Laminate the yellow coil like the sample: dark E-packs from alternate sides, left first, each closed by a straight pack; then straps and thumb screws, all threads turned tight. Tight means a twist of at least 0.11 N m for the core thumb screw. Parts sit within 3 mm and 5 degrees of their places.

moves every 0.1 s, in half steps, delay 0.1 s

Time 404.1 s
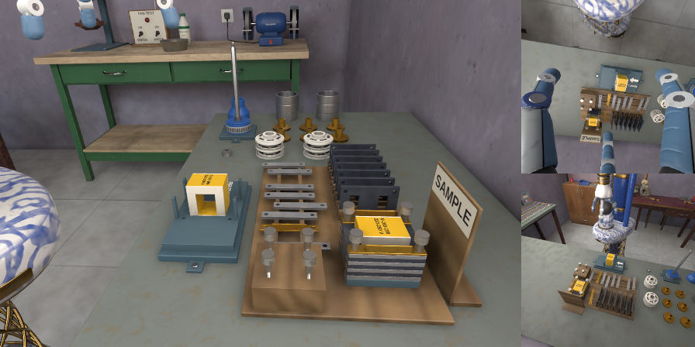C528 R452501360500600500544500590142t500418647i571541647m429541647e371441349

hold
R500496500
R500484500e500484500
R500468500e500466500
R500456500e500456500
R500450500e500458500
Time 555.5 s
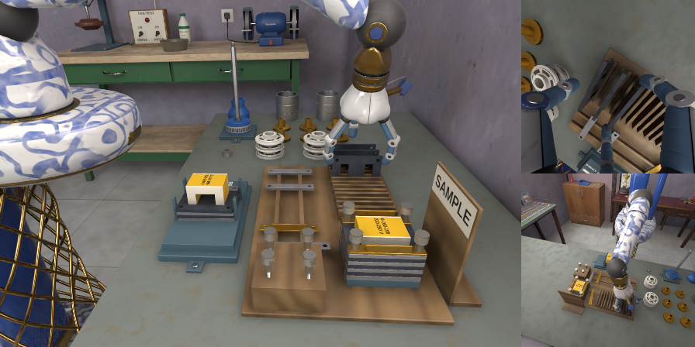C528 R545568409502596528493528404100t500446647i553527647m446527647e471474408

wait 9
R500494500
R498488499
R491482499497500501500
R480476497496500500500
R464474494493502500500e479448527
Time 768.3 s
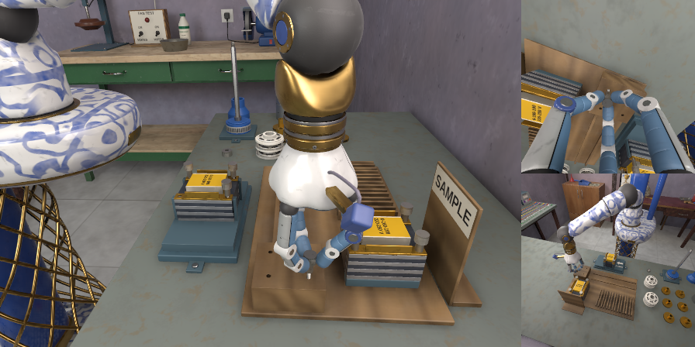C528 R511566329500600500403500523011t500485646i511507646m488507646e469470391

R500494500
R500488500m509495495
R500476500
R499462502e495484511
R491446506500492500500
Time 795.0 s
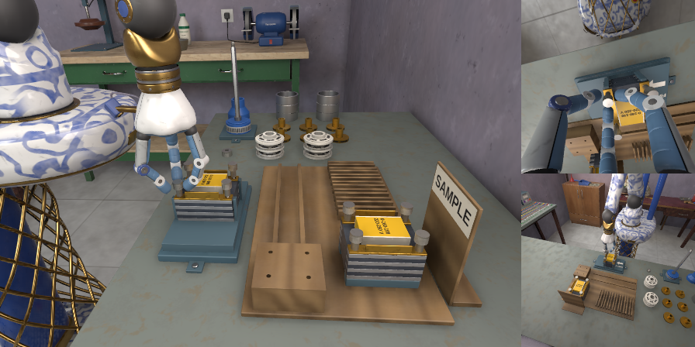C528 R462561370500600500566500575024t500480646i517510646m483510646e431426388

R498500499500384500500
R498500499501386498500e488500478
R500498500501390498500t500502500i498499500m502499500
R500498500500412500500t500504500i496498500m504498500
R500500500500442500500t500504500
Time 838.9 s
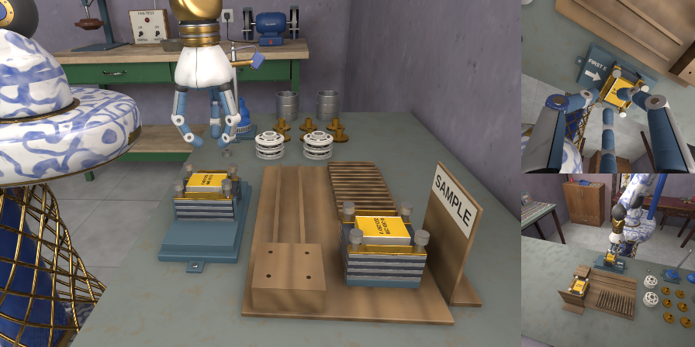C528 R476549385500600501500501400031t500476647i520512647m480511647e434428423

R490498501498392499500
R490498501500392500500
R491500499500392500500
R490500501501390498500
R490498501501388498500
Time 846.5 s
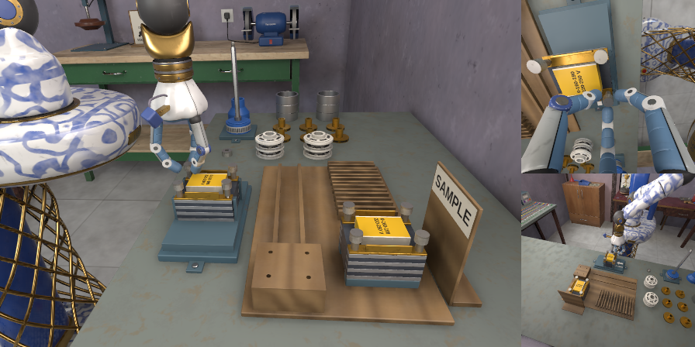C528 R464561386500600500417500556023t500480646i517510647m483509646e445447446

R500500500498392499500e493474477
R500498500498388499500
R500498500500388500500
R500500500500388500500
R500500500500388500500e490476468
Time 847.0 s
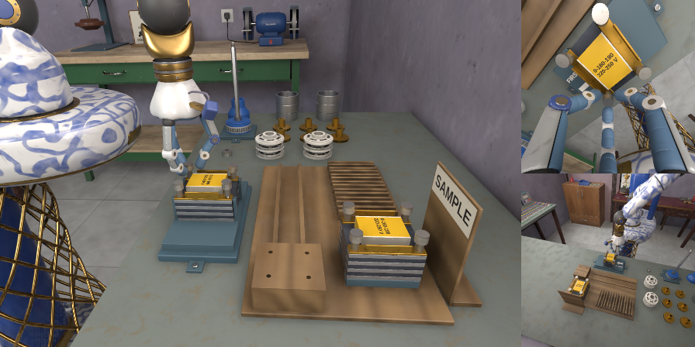C528 R464561386500600499406500467024t500480646i517510647m482510646e443441440

R500498500500390500500
R500498500500390500500
R500500500500388500500e491476461
R499500502501388498500
R499500502501390498500
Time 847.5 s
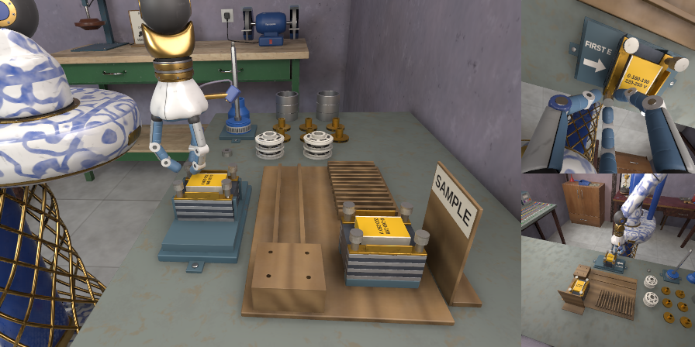C528 R464561386500600499495499400024t500480646i517510647m482510646e439432427

R500500500500390500500e492482464
R500498500500388500500
R500498500500390500500
R499500497500388500500
R500500500500388500500
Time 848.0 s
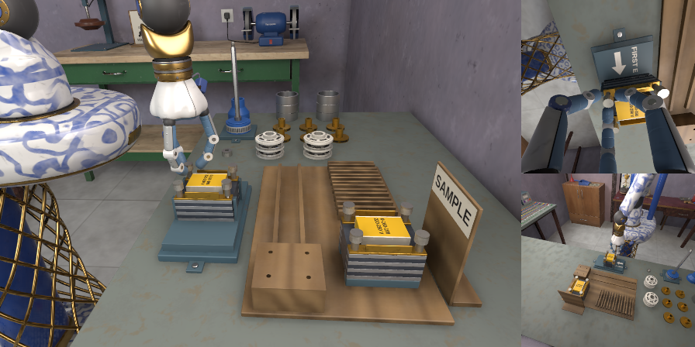C528 R464561386501600499585499447024t500480646i517510647m482510646e436428416

R500500500500390500500e493492470
R500500500500388500500
R500500500500388500500
R500498500500390500500
R500498500500390500500
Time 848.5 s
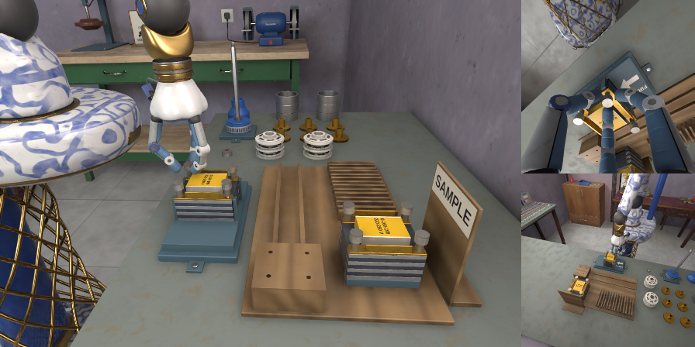C528 R464561386501600500587499548024t500480646i517510647m482510646e434425407

R500500500500390500500
R500500500500388500500
R500500500500390500500e494498475
R500500500500388500500
R500500500500390500500
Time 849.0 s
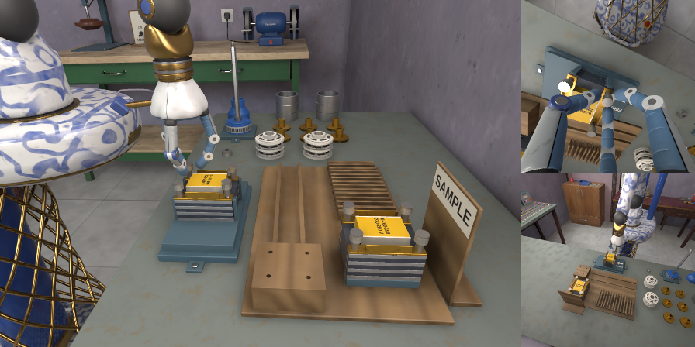C528 R464561386500600500500500600024t500480646i517510647m482510646e432425399

R499500497501394498500t500502500i497498500m502499500
R499498497501416498500t500505500i495497500m504498500
R500498500500444500500e499500494
R499500502500490500500t500505500i496498500m504498500
R499500502500538500500t500501500i498499499m501500500
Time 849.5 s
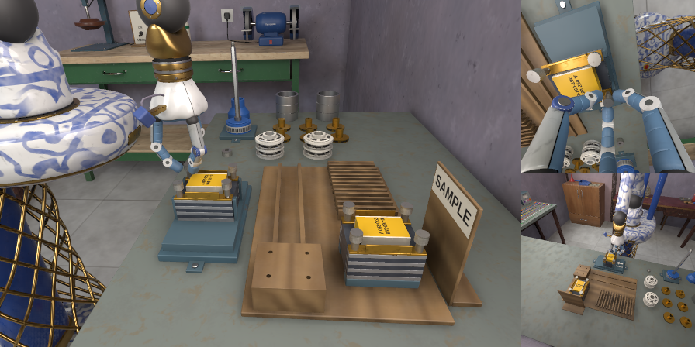C528 R464561385500600500432500573017t500484646i514508647m485508646e431424394

R500500500500578500500t500503498i494497497m504498498
R500500500500606500500i495498497
R500500500500616500500t500504499i495497498m505497498
R500500500500616500500t500504499i494498498
R500498500502616501500
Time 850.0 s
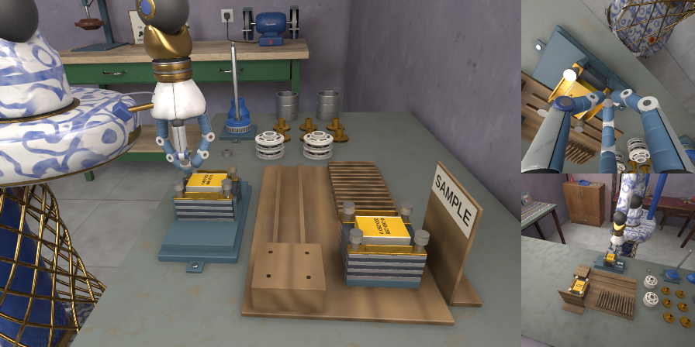C528 R464561386501600500500500600012t500486646i512506646m488508646e432425399

R500500500502618501500m504496498e510504537
R500500500500618500500
R500500500499618502500
R500500500500618500500
R500500500500616500500
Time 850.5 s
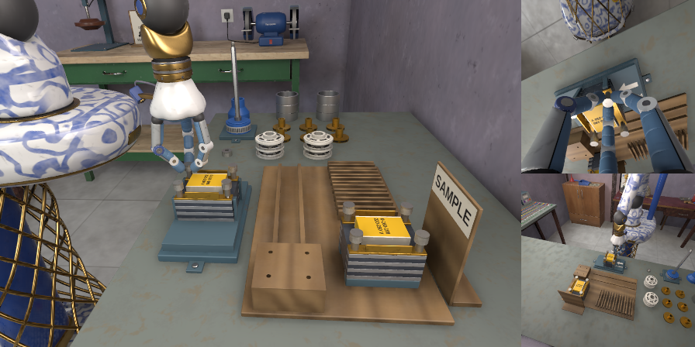C528 R464561386501600500594499534012t500486646i512506647m488507646e435426410

R500500500502618501500
R500500500502616501500e511512542
R500500500500614500500
R500500500499616502500
R498500499500618500500
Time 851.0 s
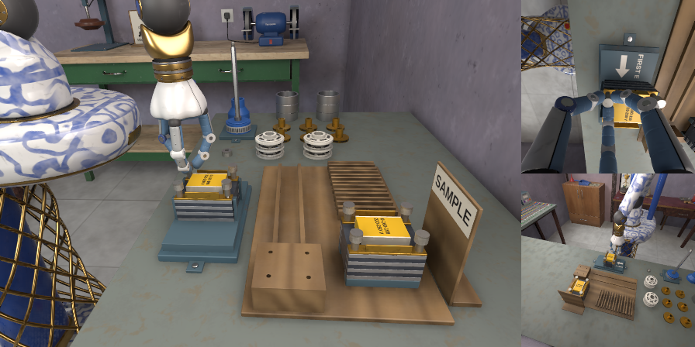C528 R464561386501600499572499430012t500486646i512506647m488507646e438430421

R500500500500618500500
R499500502500616500500e513524548
R499500502500616500500
R498500499500618500500
R498500499502616501500e511530542
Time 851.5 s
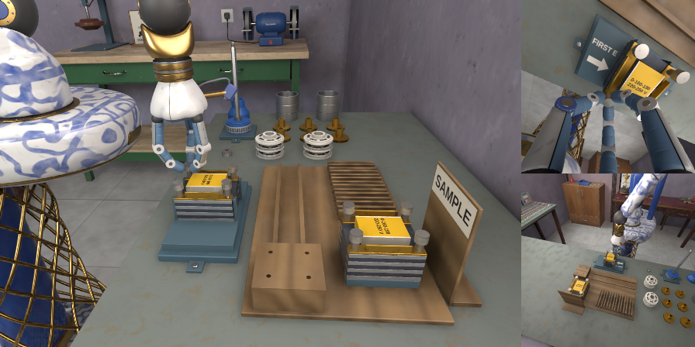C528 R464561386501600499468499405012t500486646i512506647m488508646e441435432

R499500502502616501500
R499500502499618502500i493499497m503496498
R498500499499618502500
R500500500500616500500e509532534
R500500500500618500500
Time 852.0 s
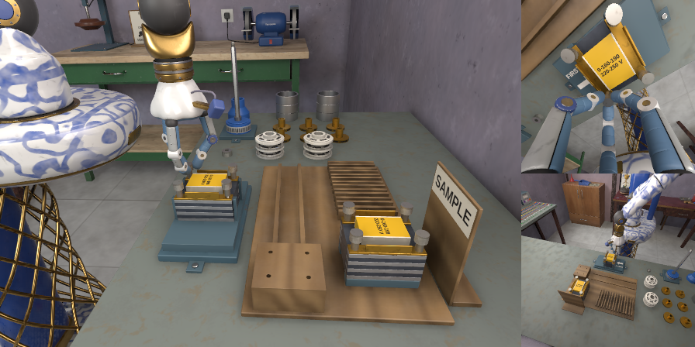C528 R464561386500600499403500476012t500486646i512506647m488507646e443442441

R500500500500618500500
R500500500502618501500e509530527
R500498500502614501500t500503499i495499498m503497498
R500500500500590500500t500501499i498499499m501499499
R500500500500562500500t500499500i501500500m499500500
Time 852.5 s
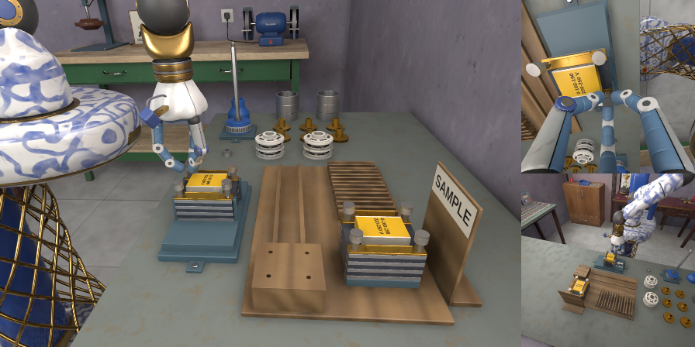C528 R464561386500600500442500581012t500486646i512507647m487507646e445451449

R500498500500532500500t500498500i501501500m499501500
R500500500t500498500i502502500m498501500
Rt500497500m498501500
Rt500496500i503502500m497502500
Ri504502500
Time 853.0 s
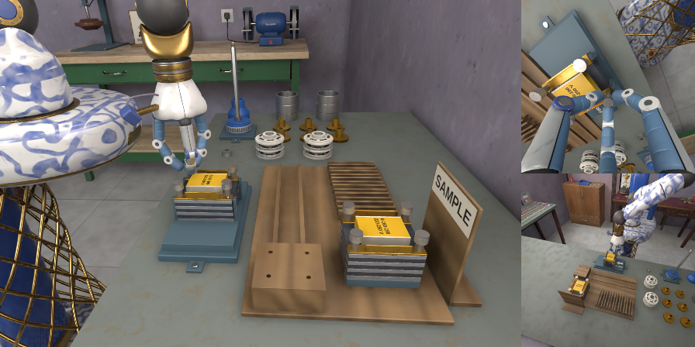C528 R464561386501600500460500592017t500483646i514508647m486508646e445452450

R500500500500496500500i503502500m498501500e502506504
R500500500500478500500
R500500500500454500500
R500500500500422500500
R500498500500396500500
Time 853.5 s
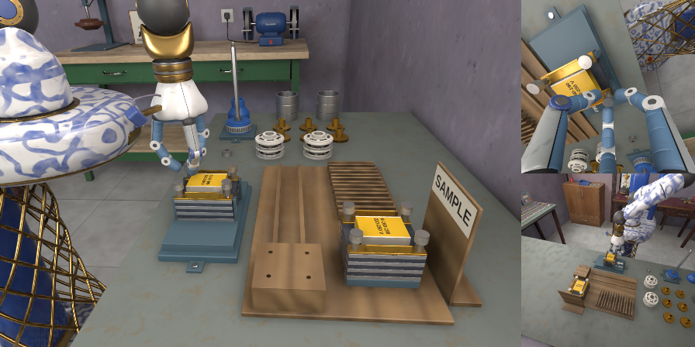C528 R464561386500600500444500583024t500480646i517510647m483510646e446451449

R500498500500384500500e492474479
R500500500500382500500
R500500500498384499500
R500500500498382499500e489470472
R500498500500384500500
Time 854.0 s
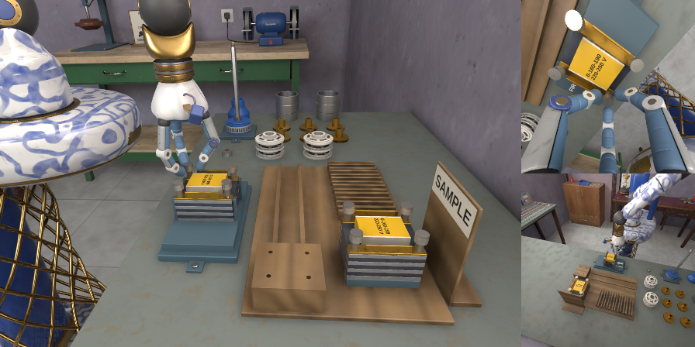C528 R464561386500600499402500481024t500480646i517510647m483510646e443442441

R500498500500382500500e491472466
R498500499501382498500
R500500500500382500500
R500498500500384500500e490476463
R499498502500384500500
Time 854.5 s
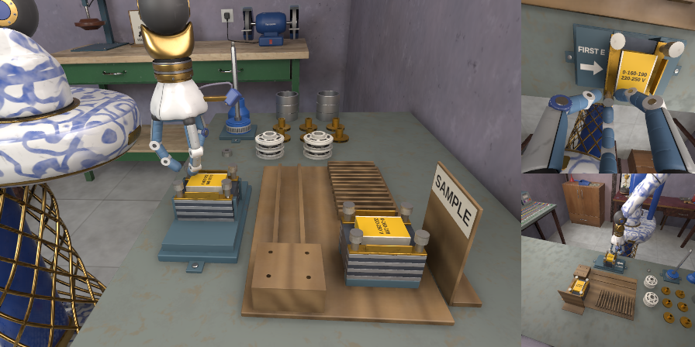C528 R464561386500600499465499406024t500480646i517510647m483510646e441435432

R500500500500384500500
R500500500500384500500
R500500500500384500500
R500500500500382500500e491484461
R500498500500384500500
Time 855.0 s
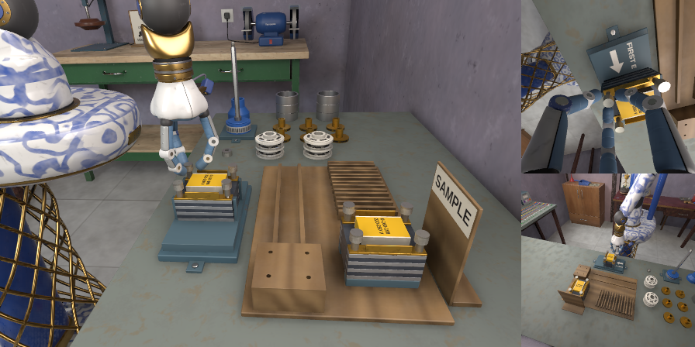C528 R464561386501600499576499435024t500480646i517510647m483510646e437429419

R500498500500382500500
R498500499500384500500
R500500500500384500500e493492465
R500500500500384500500
R500500500500382500500
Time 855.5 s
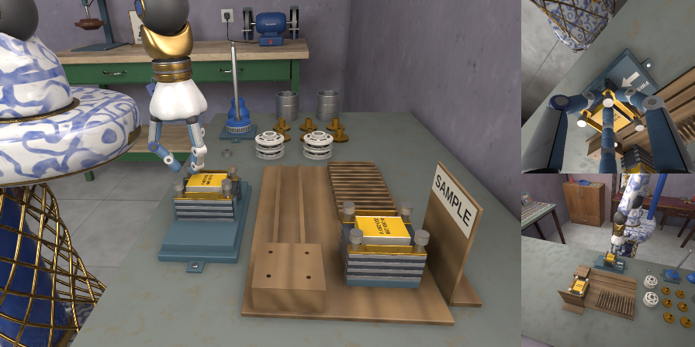C528 R464561386501600499595499530024t500480646i517510647m483510646e435426410

R500500500500384500500
R500498500500384500500
R500498500500384500500e493498477
R500500500500384500500
R500500500500386500500
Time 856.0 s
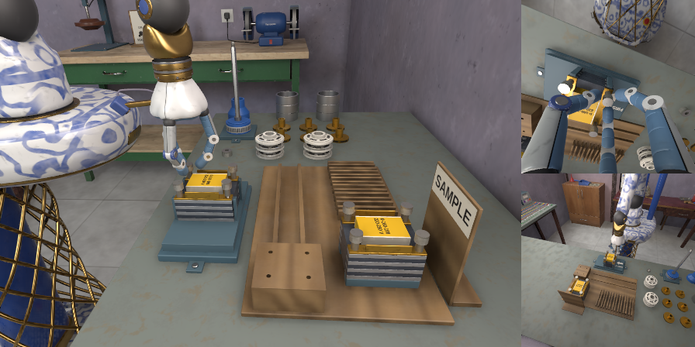C528 R464561386501600500513500599024t500480646i517510647m483510646e433425401

R499500497500388500500t500502500i497498500m502499500
R498500499500412500500t500504500i495497500m504498500
R500500500500444500500t500504500
R500500500500490500500t500504500i496497499m504498500
R500500500500538500500t500501499m502499499
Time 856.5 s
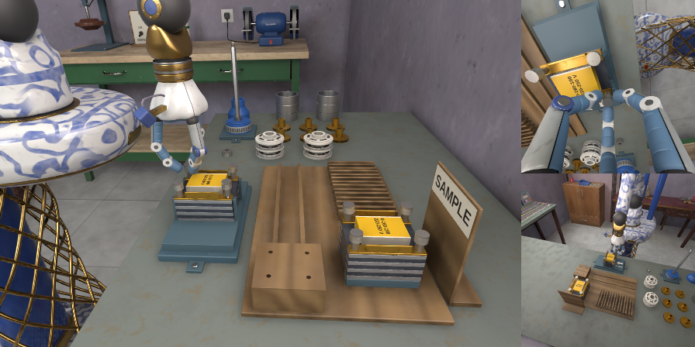C528 R464561386500600500432500573017t500483646i514508647m486508646e432425395

R500500500500578500500t500504498i494496497m505497497
R500500500500604500500i494497497e507500530
R500498500500616500500m504497498
R500498500500620500500
R500500500500618500500
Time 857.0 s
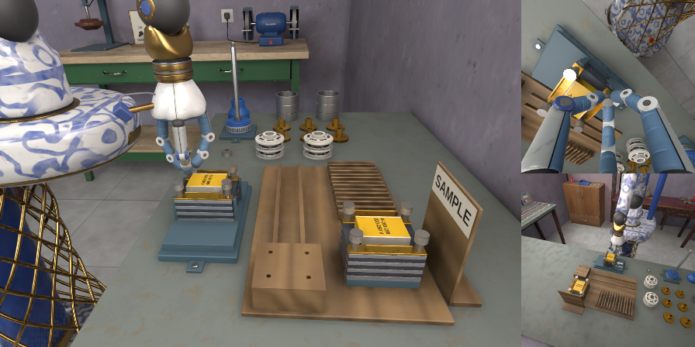C528 R464561386500600500499500600012t500485646i512506646m488508646e433425400

R500498500500616500500i494499497m503496498
R500498500500616500500e507506538
R500500500502616501500
R500498500502616501500
R500498500500616500500
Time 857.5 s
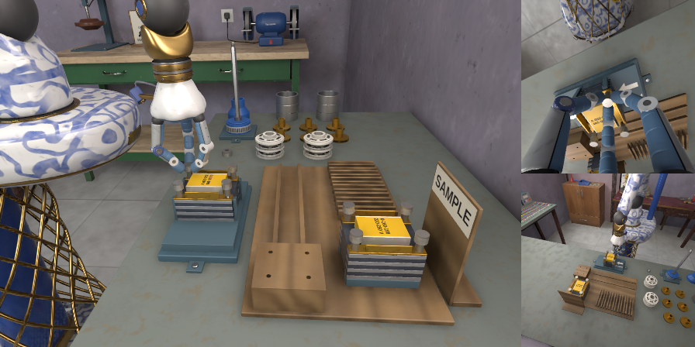C528 R464561386501600500590499544012t500485646i512506646m488507646e435426409

R500500500499616502500
R498500499500618500500e512514545
R498498499500618500500
R497498501500616500500
R499500502500618500500i495498498
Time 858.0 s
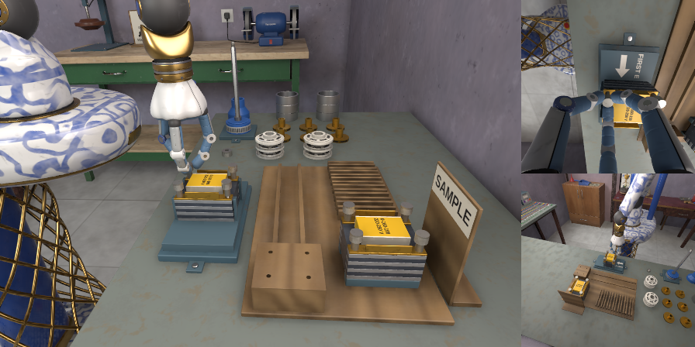C528 R464561386501600499572499430012t500486646i512507646m488507646e438430422

R499500502502618501500
R498498499502618501500e511524547
R498498499500616500500
R499500502499618502500
R499500502500618500500i494499498
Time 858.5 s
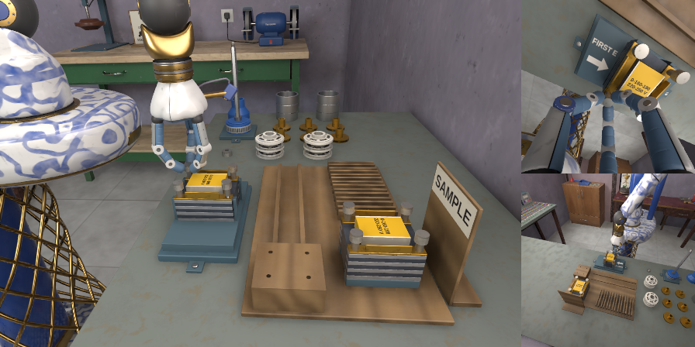C528 R464561386501600499479499402012t500486646i512507646m488507646e440435431

R499500502500618500500e510530541
R497498501502616501500
R500500500502616501500e510532537
R500500500499616502500
R499498502499616502500i494498497
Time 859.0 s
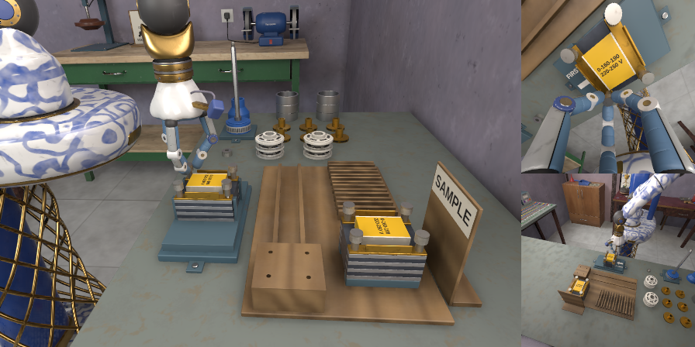C528 R464561386500600500401500488012t500486646i512507646m488507646e444445444

R500500500500616500500
R500500500500618500500e509530527
R500498500500614500500t500502500i496499498m503498499
R500500500502590501500t500501500i499500500m501499500
R500500500502562501500t500499500i501500500m499500500e504518512
